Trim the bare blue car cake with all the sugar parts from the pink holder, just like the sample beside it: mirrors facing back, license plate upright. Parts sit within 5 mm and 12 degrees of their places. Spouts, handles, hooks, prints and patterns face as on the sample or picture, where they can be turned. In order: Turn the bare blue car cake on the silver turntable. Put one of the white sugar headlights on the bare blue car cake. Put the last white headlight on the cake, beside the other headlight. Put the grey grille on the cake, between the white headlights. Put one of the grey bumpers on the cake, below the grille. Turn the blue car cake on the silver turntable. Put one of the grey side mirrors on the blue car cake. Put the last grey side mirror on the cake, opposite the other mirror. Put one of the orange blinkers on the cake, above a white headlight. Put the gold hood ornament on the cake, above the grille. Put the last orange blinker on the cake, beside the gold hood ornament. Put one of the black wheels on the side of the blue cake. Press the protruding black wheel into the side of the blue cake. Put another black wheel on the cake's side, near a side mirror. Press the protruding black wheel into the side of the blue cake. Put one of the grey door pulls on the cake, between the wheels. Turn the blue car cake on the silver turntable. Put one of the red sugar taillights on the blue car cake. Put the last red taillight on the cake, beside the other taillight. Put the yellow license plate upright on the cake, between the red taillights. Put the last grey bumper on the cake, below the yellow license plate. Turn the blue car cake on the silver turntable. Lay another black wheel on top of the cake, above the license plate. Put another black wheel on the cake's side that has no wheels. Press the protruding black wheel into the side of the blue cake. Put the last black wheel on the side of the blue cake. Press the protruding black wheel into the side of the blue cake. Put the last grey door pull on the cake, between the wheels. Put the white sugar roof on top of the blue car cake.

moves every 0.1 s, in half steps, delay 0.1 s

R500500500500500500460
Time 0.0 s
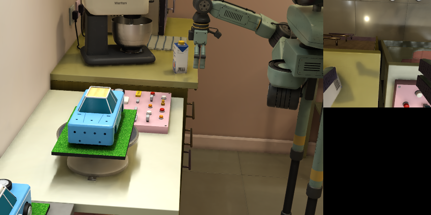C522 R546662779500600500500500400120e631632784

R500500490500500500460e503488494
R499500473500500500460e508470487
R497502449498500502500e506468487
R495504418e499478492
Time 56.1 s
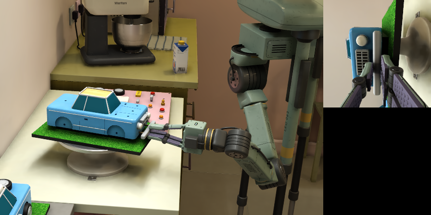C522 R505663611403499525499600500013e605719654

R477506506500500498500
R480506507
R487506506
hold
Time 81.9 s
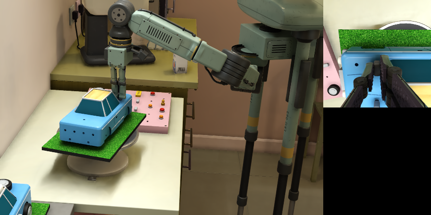C522 R477643637500600500474500404010e560619633

R500504500
R500502500500500500510
R500502500500500500508
hold
hold
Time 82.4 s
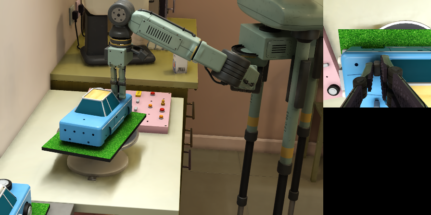C522 R477643637500600500474500404016e560619633

R498498500
R498484500e499486506
R503468505500500500511e500478510
R519460530e509476508
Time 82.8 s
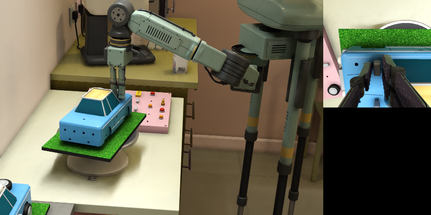C522 R477641638500600500474500404018e560616634

R534464559e520478504
R544488579e531490496
R549518586502502500500e537506487
R549540586e533512484
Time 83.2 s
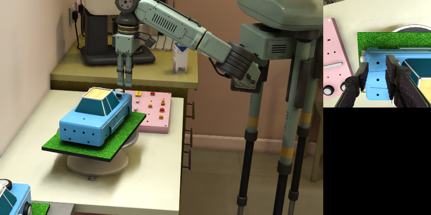C522 R485636651499600499473499404029e566614634

R550552584e529516485
R548558582e523518488
R545562577502502498500e516520489
R543564575e510518490
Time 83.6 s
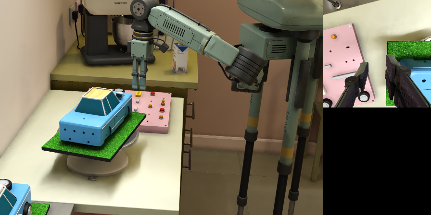C522 R495648669499600499472499404029e571617631

R543568577e506518491
R543570575502502500500e503518492
R543574573e497518495
R540574570e489518496
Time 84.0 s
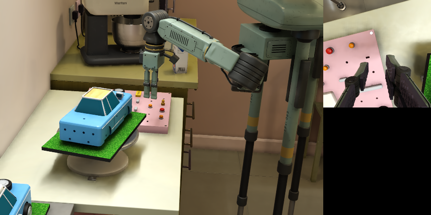C522 R505664688499600499471499404029e572621629

R537576566502502498500e482516499
R523570541
R511564520
R503548505
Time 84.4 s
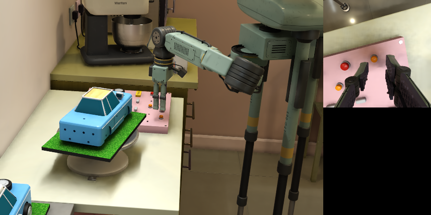C522 R510678697500600500470500405029e569625628

R502534500
R500516500
hold
hold
